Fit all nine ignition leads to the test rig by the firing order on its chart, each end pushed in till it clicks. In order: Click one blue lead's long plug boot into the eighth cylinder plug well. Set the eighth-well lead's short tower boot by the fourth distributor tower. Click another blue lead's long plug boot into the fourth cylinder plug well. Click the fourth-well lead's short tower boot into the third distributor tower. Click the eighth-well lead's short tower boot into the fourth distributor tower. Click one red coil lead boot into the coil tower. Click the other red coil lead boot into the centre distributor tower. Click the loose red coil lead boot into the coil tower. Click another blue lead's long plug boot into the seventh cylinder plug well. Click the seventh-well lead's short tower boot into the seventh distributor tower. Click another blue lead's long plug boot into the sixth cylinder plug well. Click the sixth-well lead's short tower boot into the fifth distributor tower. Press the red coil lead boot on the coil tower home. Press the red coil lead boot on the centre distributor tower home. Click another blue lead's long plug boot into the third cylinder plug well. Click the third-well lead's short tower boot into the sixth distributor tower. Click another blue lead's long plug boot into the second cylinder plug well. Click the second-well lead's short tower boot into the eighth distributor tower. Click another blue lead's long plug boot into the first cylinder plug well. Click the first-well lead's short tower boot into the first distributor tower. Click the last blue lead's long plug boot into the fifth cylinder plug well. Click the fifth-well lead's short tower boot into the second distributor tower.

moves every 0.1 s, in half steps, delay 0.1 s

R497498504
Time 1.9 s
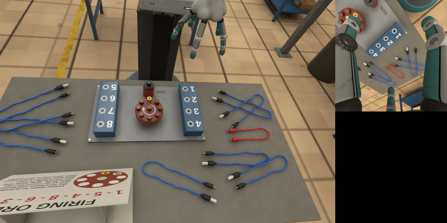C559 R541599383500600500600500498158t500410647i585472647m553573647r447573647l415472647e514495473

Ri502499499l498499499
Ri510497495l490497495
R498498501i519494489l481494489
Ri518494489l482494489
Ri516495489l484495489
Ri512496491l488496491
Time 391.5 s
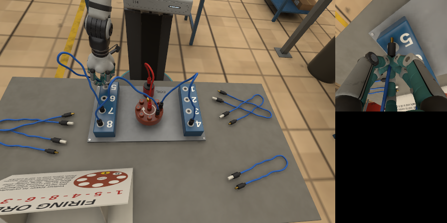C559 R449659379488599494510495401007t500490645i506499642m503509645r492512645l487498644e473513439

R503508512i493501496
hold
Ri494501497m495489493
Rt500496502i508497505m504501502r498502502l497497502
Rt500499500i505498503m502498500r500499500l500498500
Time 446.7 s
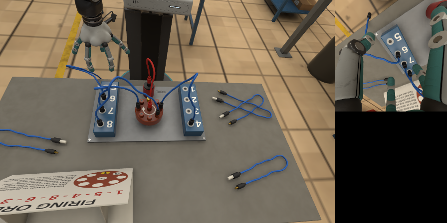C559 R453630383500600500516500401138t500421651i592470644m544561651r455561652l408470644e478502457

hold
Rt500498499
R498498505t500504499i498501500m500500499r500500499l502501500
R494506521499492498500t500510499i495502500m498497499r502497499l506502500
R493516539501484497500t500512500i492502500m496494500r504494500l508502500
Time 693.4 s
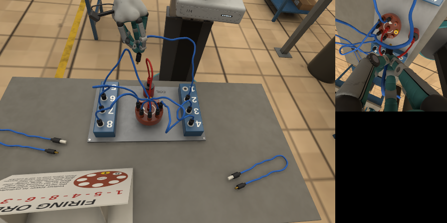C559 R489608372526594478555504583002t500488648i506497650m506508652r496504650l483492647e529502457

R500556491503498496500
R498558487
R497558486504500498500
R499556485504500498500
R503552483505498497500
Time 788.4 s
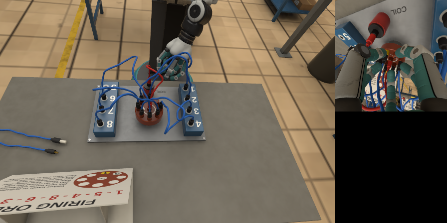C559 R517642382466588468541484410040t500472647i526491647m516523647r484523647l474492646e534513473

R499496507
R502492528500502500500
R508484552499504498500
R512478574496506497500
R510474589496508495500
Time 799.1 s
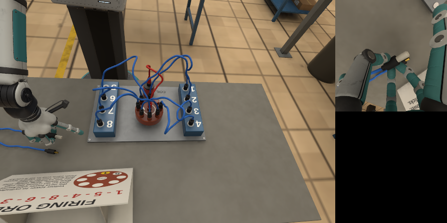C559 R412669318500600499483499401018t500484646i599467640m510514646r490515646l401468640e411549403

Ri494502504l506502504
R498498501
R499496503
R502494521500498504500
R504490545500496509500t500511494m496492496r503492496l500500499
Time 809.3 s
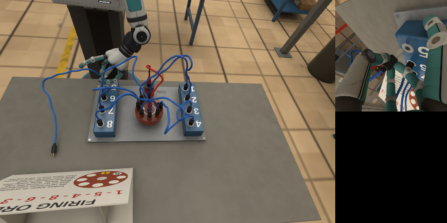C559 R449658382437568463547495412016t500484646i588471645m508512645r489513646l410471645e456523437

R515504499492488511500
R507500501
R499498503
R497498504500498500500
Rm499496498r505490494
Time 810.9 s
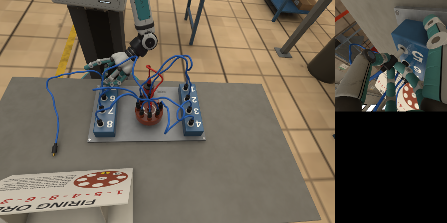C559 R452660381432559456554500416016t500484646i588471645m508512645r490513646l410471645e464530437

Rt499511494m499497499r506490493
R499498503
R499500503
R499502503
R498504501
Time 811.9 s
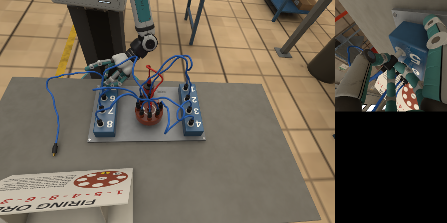C559 R452663381432559456554500416016t500484646i588471645m508513645r490514645l410471645e465532436

hold
hold
Rt499510494r506489493
Rt499510494
Rt499510494
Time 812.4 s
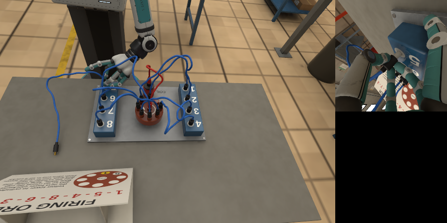C559 R452663381432559456554500416016t500484646i588471645m508513645r490514646l410471645e465532436

Rt499510494r507489493
Rt499510495
R499500503502500499500t499510495
R499500503504500494500t499510495m500497499
R498502501506500490500t499510494
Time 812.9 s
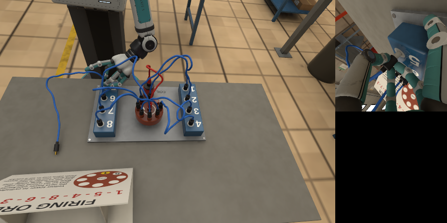C559 R452663382432559457554500416016t500484646i588471645m508513645r490514645l410471645e464532436

R496502502505500488500t499510494
R498502501505500488500t499510494
R498502501508500489500t498510495
R498502501508500489500t498510495
R498502501507500488500t498510495
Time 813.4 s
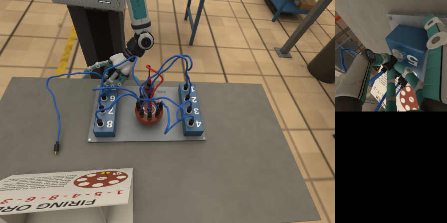C559 R452664381438568460554500416016t500484645i588471645m508512645r490514645l410471645e461529436

R498502501505500491500t498510495
Rt498510495
Rt498510495m500499500r508489493
Rt498510495
Rt498510494
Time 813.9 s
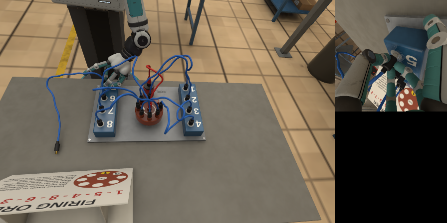C559 R452664381442572463554500416015t500484646i588471645m508512645r490514645l410471645e459527436

Rt498510494
Rt498510494
Rt498510495
Rt499505498r504494497
Rt500499500m500499500r500499500
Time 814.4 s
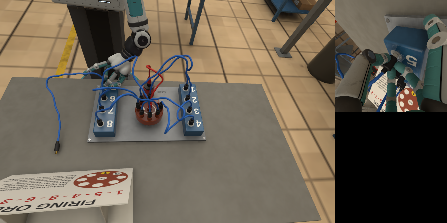C559 R452665381442572463554500416015t500485646i588471645m508512645r490514645l410471645e459527436

Rm500501500r500501500
Rm501501500
Rt500500499m501502500r500501499
Rt500499499i502499499m502502500r499501499l498499499
Rt500494500i503499499m504505501r497504500l497499499
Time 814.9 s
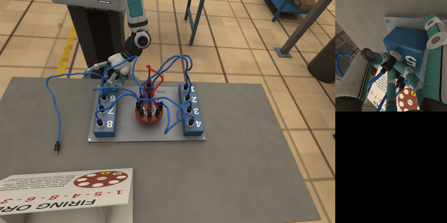C559 R452665381442572463554500416019t500482645i589471645m509514645r489516645l410471645e459527436

Rt500492501i513496493m505506501r496505501l489496494
Rt500494501i516495491r497504501l487496492
Ri515495490r498501501l487496492
R496496502502500495500i511496491l489496491
R496494500507500488500i508498493l491497493
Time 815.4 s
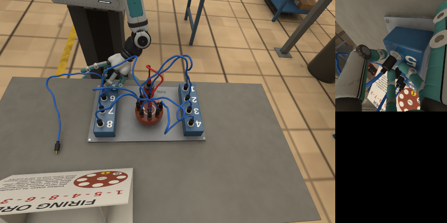C559 R452665381442573463554500416033t500475646i605466635m514519646r486520646l395466636e459527436

R493494499510498484500i506498495l494498494
R493494499510498484500
R495492498510500484500
R495492498512500483500l496499496
R496494500509500487500l496499496
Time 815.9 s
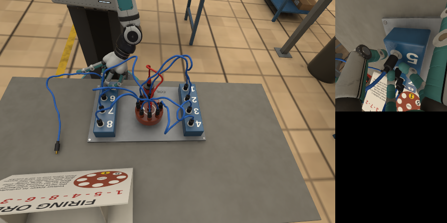C559 R451664381455584471555500416033t500475646i613463629m514520646r485520647l391465633e450520436

hold
Rl496499496
R498498501l496499496
hold
Rt500503501m499498501r502497500l497499497
Rt500506501m497495501r504494500
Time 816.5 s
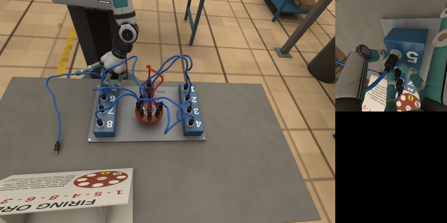C559 R451664381457586472555500416033t500475646i613463629m514520646r485520647l390465632e449519436

Rt500509500m495493500r506492500
Rt500511500m493491500r507491500
Rt500506499m496495499r504495499
Rt500502499m499498499r502498499
Rt500513492i498501501m494491493r507491493l499499499
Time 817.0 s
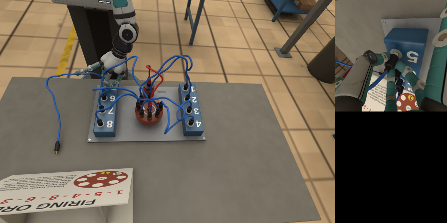C559 R451663381457586472555500416017t500483648i613463629m510514648r490513648l390465632e449519436

Rt500522485i495502504m489484487r512484487l502500501
Rt500529479i494502505m485479482r516479482l505501504
Ri494502505r515479482l506502505
Ri494502505m486479483r514479483l504502503
Ri494502505l503501502
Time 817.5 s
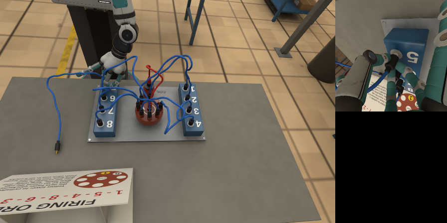C559 R451664381457586472555500416014t500485646i607465634m509513646r492512646l396466637e449519436

Ri494502504
Ri494502504m486478483
R499498503i493502504l498499499
R499502503i493502504
R499506503
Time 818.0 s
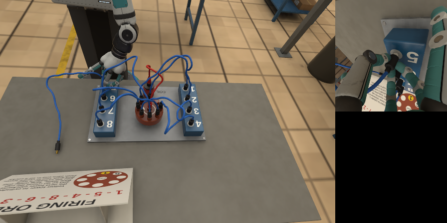C559 R451664381457586472555500416014t500485646i597469641m508513646r492511646l402468641e449519436

R499510503i495502503
R499514503
R499518503
R498520501
R498520501i499500500m489477484l501500500
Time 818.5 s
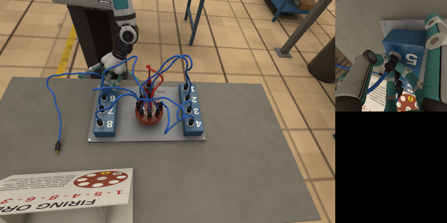C559 R451666381457586472555500416014t500485646i591471645m507513646r491511646l400467640e450521434

R499516503
Ri499500500m487479484r516480483l502501501
Rl504502503
R498514501l505502503
hold
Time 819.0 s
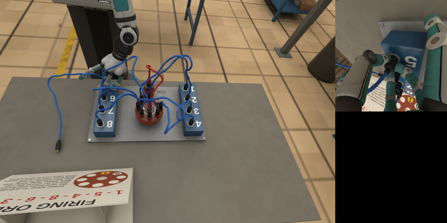C559 R451667381457586472555500416013t500486646i589471645m507514646r490511646l403469642e450522434

Rl501500500
Rl501500500
R498510501l502501501
R498506501
R498500501l503501501
R498496501
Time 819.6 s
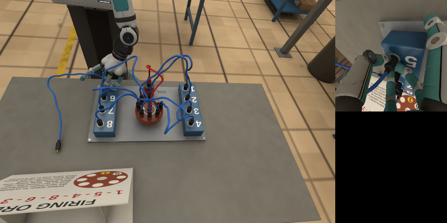C559 R451666381457586472555500416014t500486646i589471645m507514646r491511646l409471644e450521434

R498494501
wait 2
R499498503t500514491m492488492r508489492
R499500503t500499500m499500500r500499500
Rm500501500r500501500
R499500503r500501500
R507494510t500500499m501500499
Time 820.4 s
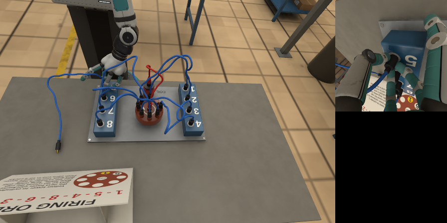C559 R451666381457586472555500416018t500483647i589471645m508515647r490513647l410471645e450521434

R517484516m501501499r500500499
R521480521t500496500i502500499m503504500r498503499l499500499
R519478526501500497500t500492501i512496493m506506501r496506498l489496494
R513470536504502494500t500492501i516495491r495507499l484495490
R507462546508504489500t500495500i515495490r497505500
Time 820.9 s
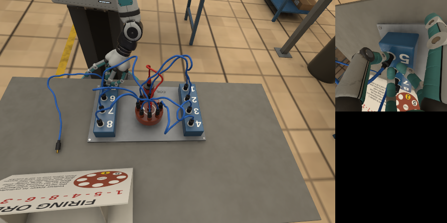C559 R456662386458587473555500416029t500477647i596469642m512519646r487518646l404469642e450516440

R503454556510506484500i512496491m502502500r499502500l489496492
R495448563512510479500i505498496m501501500
R477440558514510478500l494498495
R456434546515510475500i504499496l496499496
R437434531515510472500
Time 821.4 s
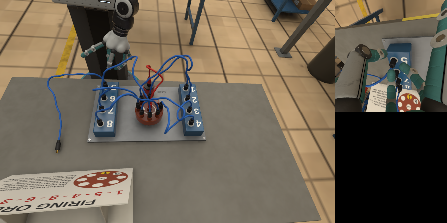C559 R454648401473595484549499413036t500474646i609464632m515521647r485521646l390464631e434501456

R427436518514510473500i503499497
R432446511512510479500
R446458509510508484500
R471476505506504490500
R490490503
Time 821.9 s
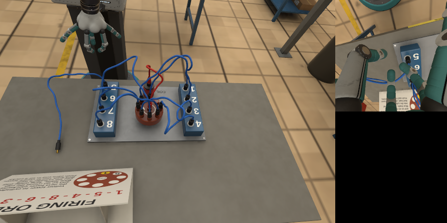C559 R439634405493600496541499409036t500474646i613463629m515521647r485521646l388464629e417494470

hold
R498500501
hold
B498504501
B495512501
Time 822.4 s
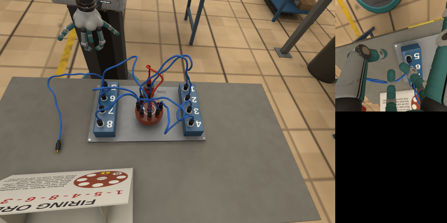C559 R438634406493600497541500409036t500474646i613463629m515521647r485521646l388464629e418494470

B491520500
B488527500
B485533500
B483538500
B481542500
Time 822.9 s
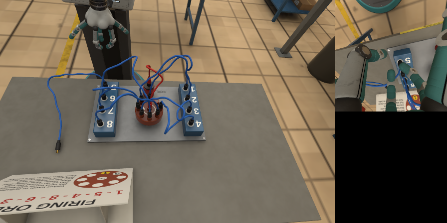C559 R452634412493600497541500409036t500474646i613463629m515521647r485521646l388464629e433494477

B480545500
B479546500
B479546500
B480544500
R496498502 B482540500
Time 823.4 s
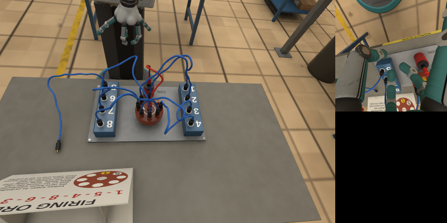C559 R478634423493600497541500409036t500474646i613463629m515521647r485521646l388464629e459494488

B485535500
B487529500
B490522500
B493514500
B497507500
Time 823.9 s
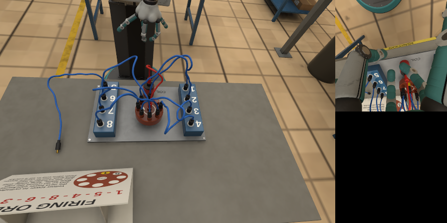C559 R494633430493600496541500409036t500474646i613463629m515521647r485521646l388464629e473494494

hold
hold
hold
hold
hold
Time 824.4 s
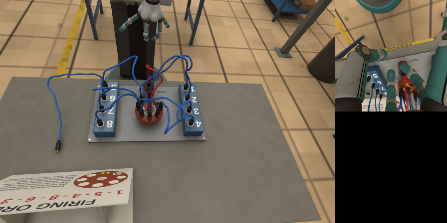C559 R495634430493600497541500409036t500474646i613463629m515521647r485521646l388464629e473494494

Rt500493503i498501502m504505502r496505503l502501503
Rt500475506i490503508m515520505r485520506l510503508
Rt500457505i480506514m528538504r472538504l520506514
Rt500449498i477507514m532544498r468543498l523507514
Rt500461494i482506510m524533495r476533494l517506510
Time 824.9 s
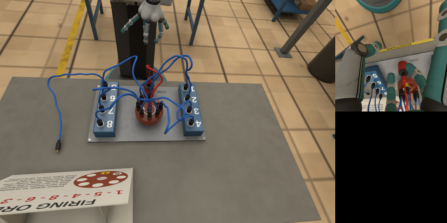C559 R495634430493600497541500409102t500440653i599468639m534548653r465548653l401468639e473494494

Rt500478494
hold
hold
Rm501501499l501500500
R496498500t500503500i499500500m500500499r501499500l502500500
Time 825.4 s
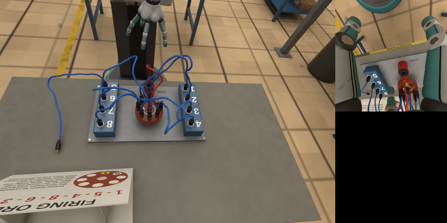C559 R495634430493600497541500409158t500410646i586472646m552572647r447572647l414472647e473494494

R479492493499510498500t500510500i495502500m498497499r503496500l505501500
R454486483498520496500t500512500i492502500m496494500r505494500l507502500
R424478473496532495500t500511500i491503500m495492500r506492500l509503500
R404470463495542494500t500507500i491503500m494492500r506492500l509503500
R393466459492548493500t500505500i490503500m494492500r506492500l510503500
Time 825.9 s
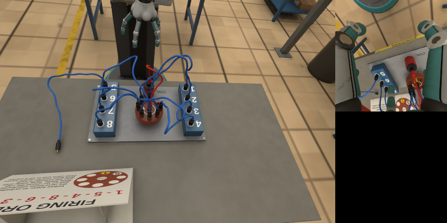C559 R483630425495600496523497403141t500424647i576475647m547565647r453564647l424475647e469494497

R390468458492550493500t500504500i490503500m494491500r506492500l510503500
R391468455493550495500t500504500i490504500m494491500r506491500l510503500
R390468453493550495500t500506500i489504500m493491500r507491500l510504500
R394474447491550495500t500507500i489504500m493491500r507491500l510504500
R399482438489552496500t500507500i489503500m493491500r507491500l510504500
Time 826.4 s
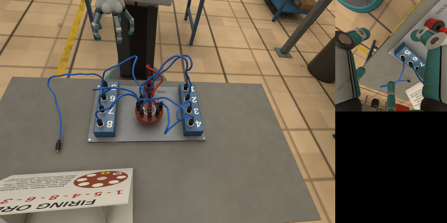C559 R453621412500599490476490403114t500432647i561481647m538552647r463551647l439480647e464494495

R410494426487554491500t500508500i489503500m493491500r506491500l511503500
R425506419481556485500t500508500i489503500m493490500r507490500l511503500
R439516412479556484500t500508500i489504500m493490500r507490500l511503500
R450524407479556484500t500508500i489504500m493490500r507490500l511504500
R456528406480554481500t500510500i489504500m493490500r507490500l511504500
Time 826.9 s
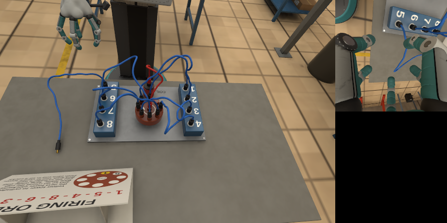C559 R433622390503597475430485430083t500444647i544486647m527538647r473537647l455485647e455499479

R460530404480554481500t500511500i489504500m493491500r507490500l511504500
R460530404480554483500t500511500i489504500m493491500r507491500l511504500
R462532405481554480500t500511500i489504500m493491500r507491500l512504500
R465534406481556480500t500511500i488503500m493490500r507491500l512504500
R467540409481554480500t500511500i494502500m497495500r503495500l506502500
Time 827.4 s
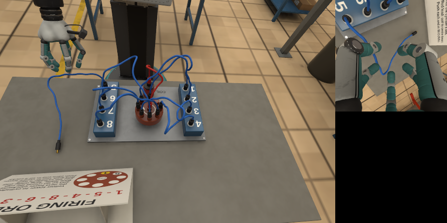C559 R422630366504591459405491472052t500459647i530491647m518525647r482525647l469490647e448508464

R475546421483542484500t500511500i494501499m497495499r503495499l506502499
R483548437487528486500t500511500i497501499
R491552446488518490500t500502499i494502498m497495498r503495498l506502498
R494558452489512492500t500509495i484505492m490486492r510487492l516505492
R499562456490510489500t500503500i500500501m500500501r500501500l500499500
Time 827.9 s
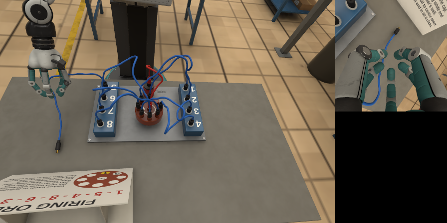C559 R415645344501585447400506508028t500474646i519494646m512516646r488516646l480494646e442525447

R499562456490512489500t500506498i495502497m497496497r504495497l506502497
R499562456491512491500t500513494i486505491m491488491r509488491l514505491
R499562458491510491500t500499501i506498502m503505502r496505502l495498502
R500558460491508491500t500495504r494509505l490497505
R500552464492508493500
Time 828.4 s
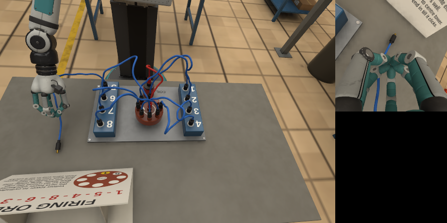C559 R414662331503581441403516517014t500483644i513495643m508511643r492511643l488495643e438542436

R501532479494506496500
R504510494
hold
hold
hold
